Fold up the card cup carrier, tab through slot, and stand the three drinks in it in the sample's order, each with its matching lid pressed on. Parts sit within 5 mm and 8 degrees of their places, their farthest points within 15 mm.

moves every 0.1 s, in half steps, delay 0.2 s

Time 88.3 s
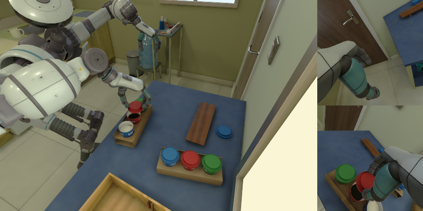C542 R469627389501600500600499509053t521519653i530591654m505593654e364583300 L480620524500600500402500517080t521493653i530392655m506392654e401582630

R496534499
R498528501
R500524500
R500526500
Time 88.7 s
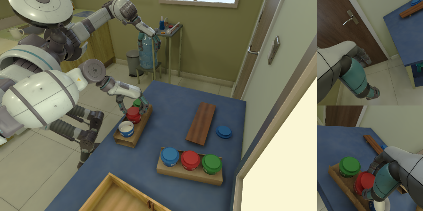C542 R466635389501600501600499509053t521519653i530591654m505593654e363587299 L480620524500600500401500517080t521493653i530392655m506392654e401582630

R500536500
R501544497501500502500
R501550497
R501552497
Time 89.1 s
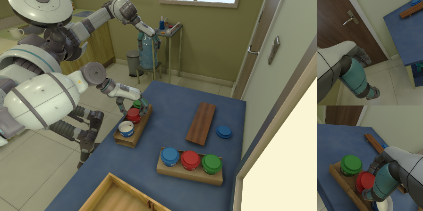C542 R466636390502600501600498509052t520519653i530591654m505593654e363587300 L479620524500600500402500517080t521493653i530392655m506392654e401582630

hold
hold
R501532496
R501512496
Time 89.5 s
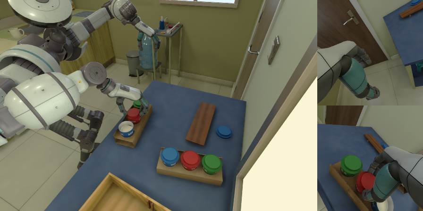C542 R466636390502600501600498508053t520519653i530591654m505593654e363586300 L479620524500600499402500517080t521493653i530392655m506392654e401582630

R501496497e497510497
R499486498
R500484500
hold
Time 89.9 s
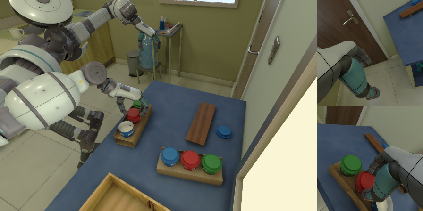C542 R466636389500600501600500509052t521519653i530591654m505593654e363587299 L480620524500600500401500517080t521493653i530392655m506392654e401582630

hold
hold
R499504498
R499508498
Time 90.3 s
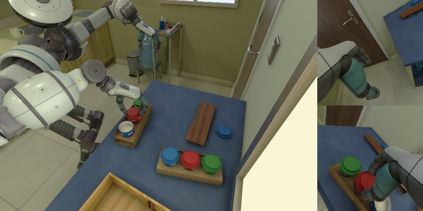C542 R466634389501600501600499509052t521519653i530591654m505593654e363587300 L480620524500600500401500517080t521493653i530392655m506392654e401582630

R500510500
R502510499
hold
hold
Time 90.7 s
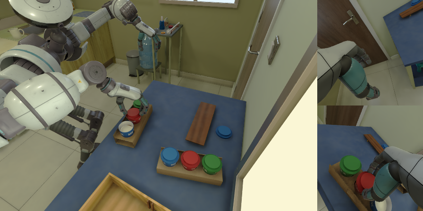C542 R466636389501600501600499509052t521519653i530591654m505593654e363588299 L480620524500600500402500517080t521493653i530392655m506392654e401582630

hold
Rt499505500
Rt499503500i500497500
Rt500501500i500499500m500499500
